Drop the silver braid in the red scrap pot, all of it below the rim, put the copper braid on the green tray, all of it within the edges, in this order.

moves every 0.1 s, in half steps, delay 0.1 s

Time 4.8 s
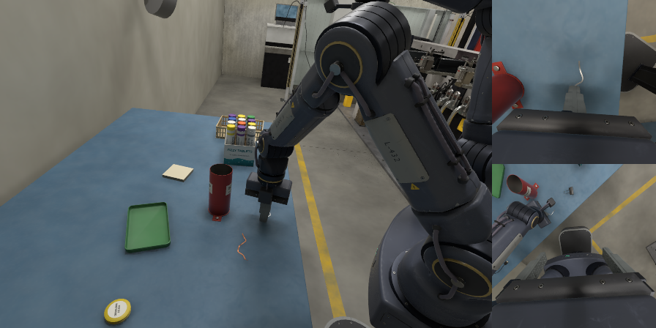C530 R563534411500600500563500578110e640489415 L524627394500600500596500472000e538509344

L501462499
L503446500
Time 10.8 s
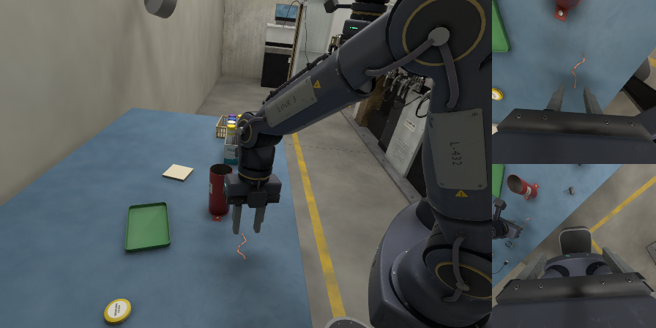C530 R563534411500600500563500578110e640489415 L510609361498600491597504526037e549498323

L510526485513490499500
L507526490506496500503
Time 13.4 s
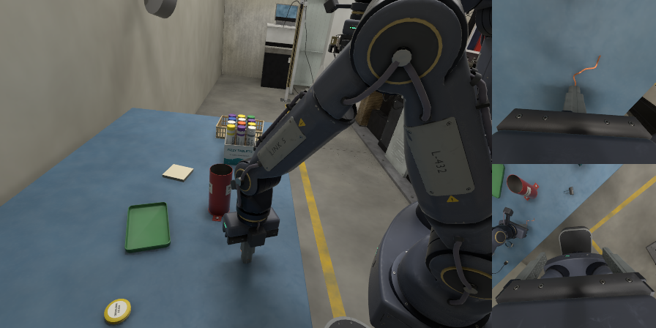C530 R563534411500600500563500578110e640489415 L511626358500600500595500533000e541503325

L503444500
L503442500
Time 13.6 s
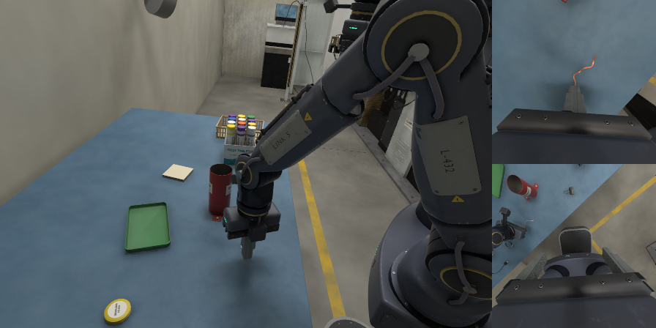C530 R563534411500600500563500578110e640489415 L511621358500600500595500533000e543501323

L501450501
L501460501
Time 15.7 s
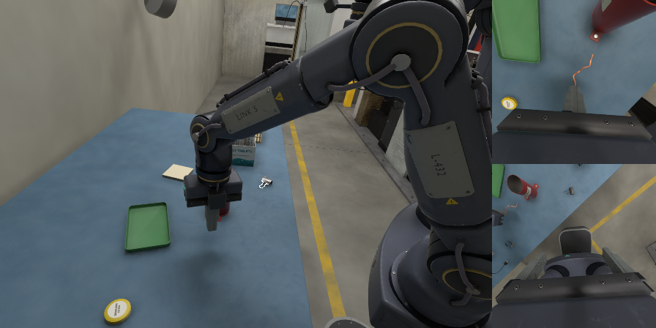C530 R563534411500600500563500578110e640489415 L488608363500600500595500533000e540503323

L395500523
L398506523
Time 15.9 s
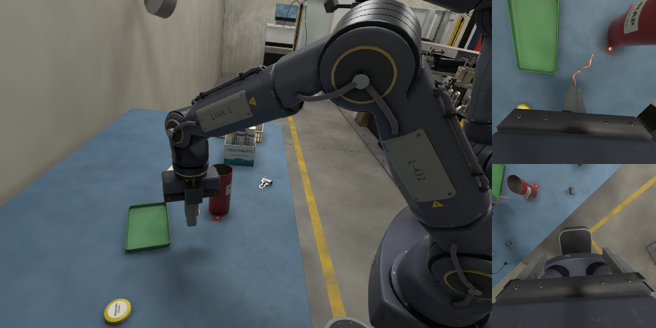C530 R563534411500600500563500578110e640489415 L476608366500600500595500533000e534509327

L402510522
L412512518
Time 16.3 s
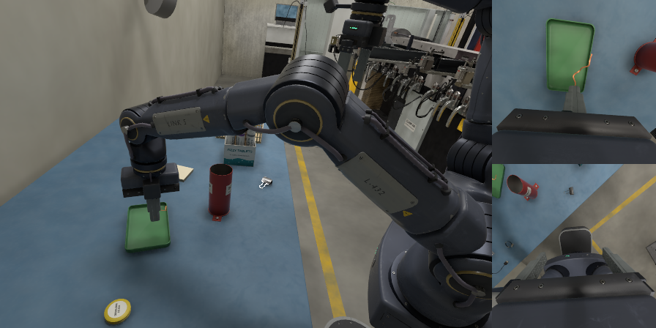C530 R563534411500600500563500578110e640489415 L456611370501600500595499533000e522525335

L479536507
L494540503
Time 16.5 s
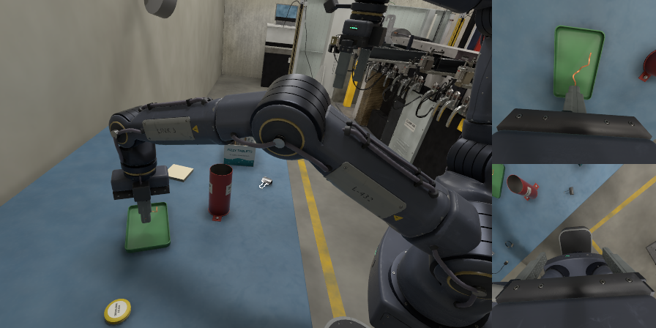C530 R563534411500600500563500578110e640489415 L451615371501600500595499533000e519531337

L499540501
L503538500
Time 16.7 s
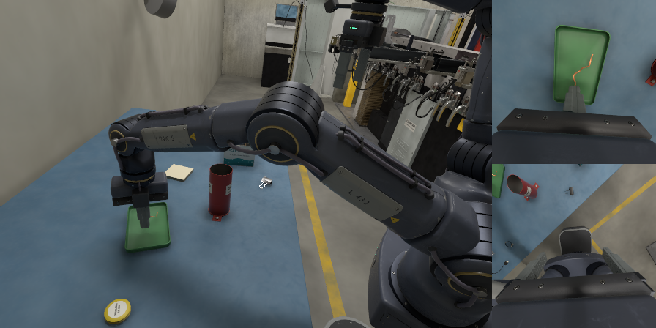C530 R563534411500600500563500578110e640489415 L451619371500600500595500533000e517534338

L503530500
L503516500
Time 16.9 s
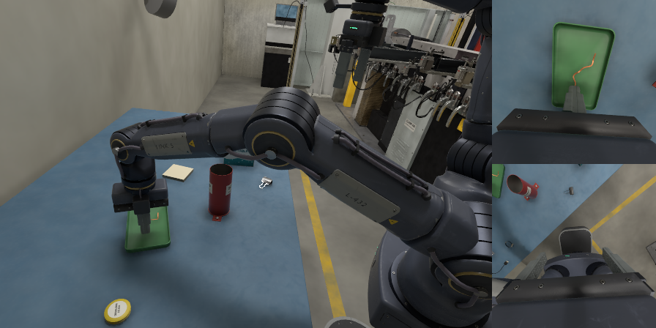C530 R563534411500600500563500578110e640489415 L451623371500600500595500533000e517536338

hold
hold
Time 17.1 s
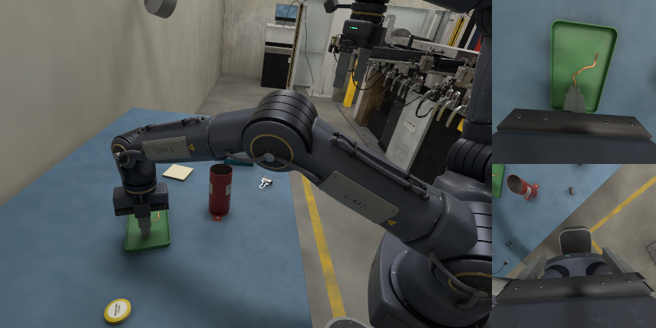C530 R563534411500600500563500578110e640489415 L450625371500600500595500533000e516537339

hold
L503498500
L503498500500500500519
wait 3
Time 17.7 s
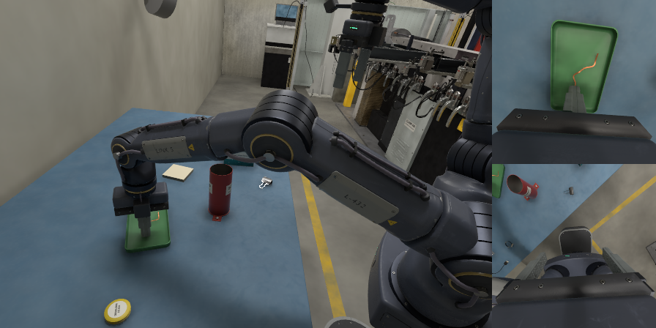C530 R563534411500600500563500578110e640489415 L450625371500600500595500533000e516537339

hold
hold
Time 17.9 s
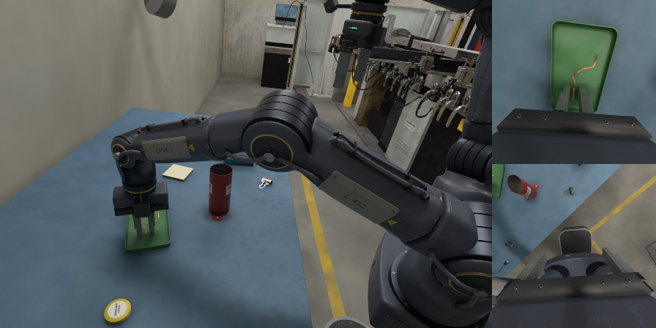C530 R563534411500600500563500578110e640489415 L450625371500600500595500533019e516537339

L503494500
L503476500
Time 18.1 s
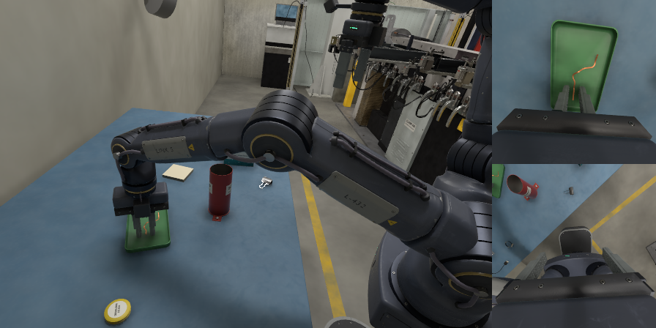C530 R563534411500600500563500578110e640489415 L450625371500600500595500533019e516537339

L503454500500500500513
L503434500
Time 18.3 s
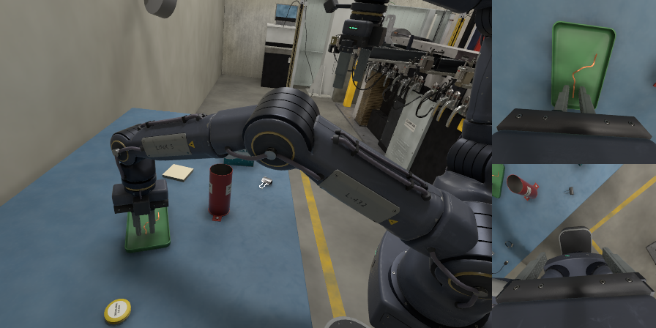C530 R563534411500600500563500578110e640489415 L450622371500600500595500533019e517536338

L503420500500500500527
L503418500
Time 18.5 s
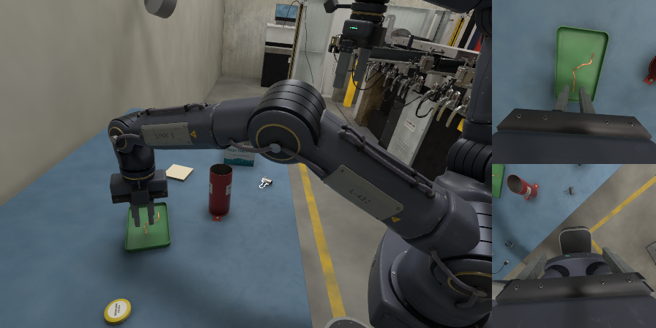C530 R563534411500600500563500578110e640489415 L450614371500600500595500533019e518533338

L503426500500500500534
L503438500
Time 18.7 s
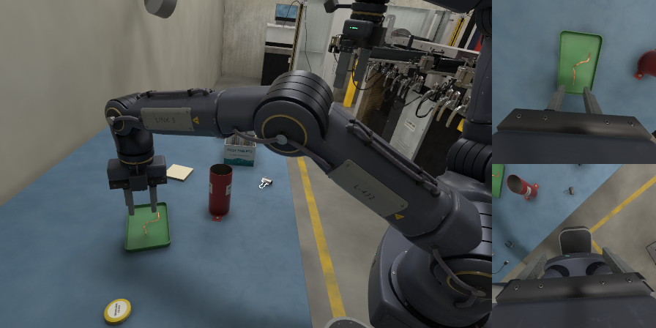C530 R563534411500600500563500578110e640489415 L450605371500600500595500533043e519530338

L503452500
L503474500
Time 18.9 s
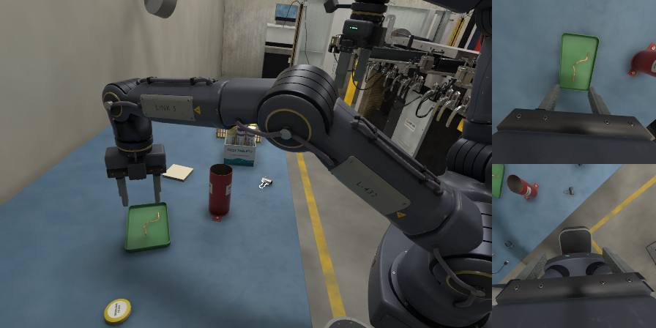C530 R563534411500600500563500578110e640489415 L450599371500600500595500533056e520528337

L503490500
hold
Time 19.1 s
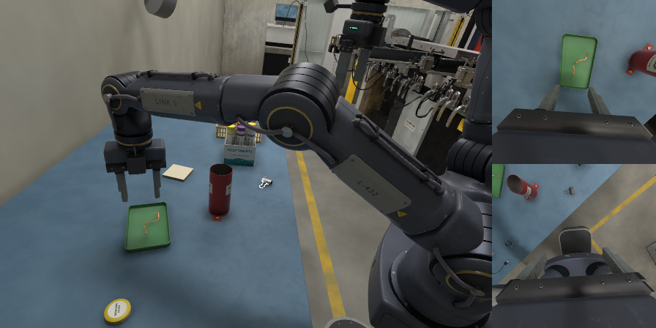C530 R563534411500600500563500578110e640489415 L450597371500600500595500533056e521528338

hold
hold
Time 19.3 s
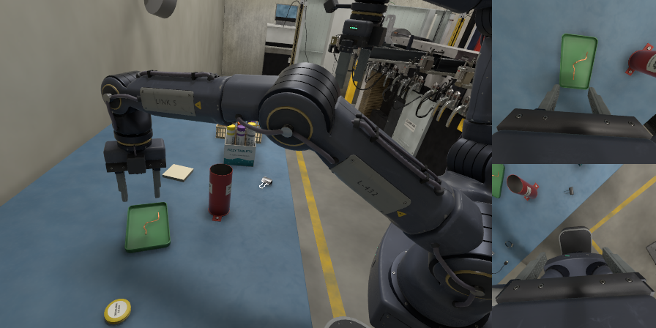C530 R563534411500600500563500578110e640489415 L450597371500600500595500533056e521528338

hold
hold
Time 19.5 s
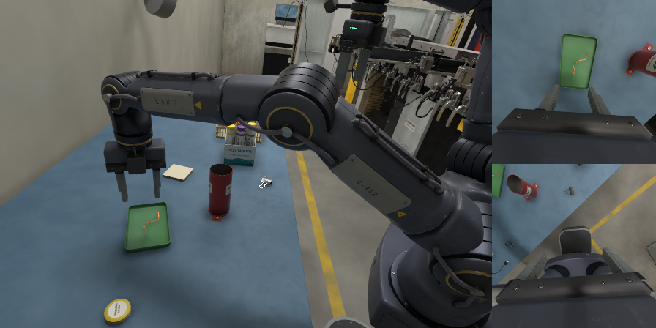C530 R563534411500600500563500578110e640489415 L450597371500600500595500533056e521528338

hold
hold
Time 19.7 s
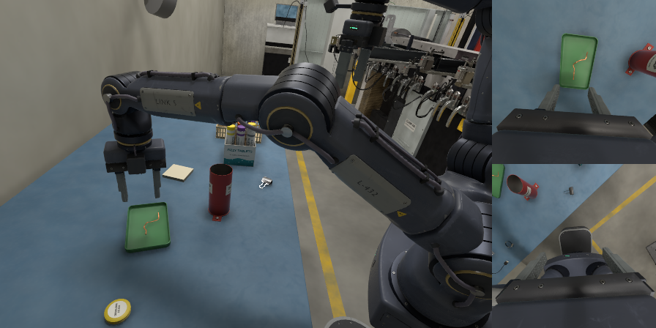C530 R563534411500600500563500578110e640489415 L450597371500600500595500533056e521528338

hold
hold
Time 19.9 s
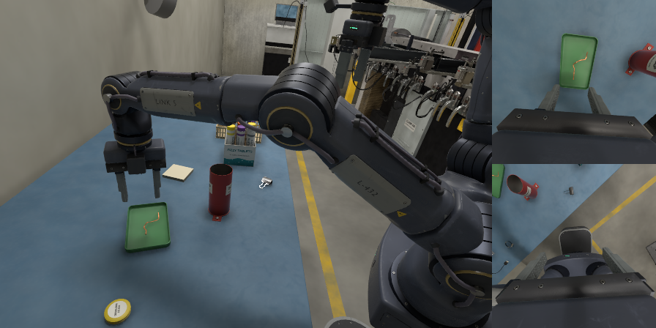C530 R563534411500600500563500578110e640489415 L450597371500600500595500533056e521528338

done
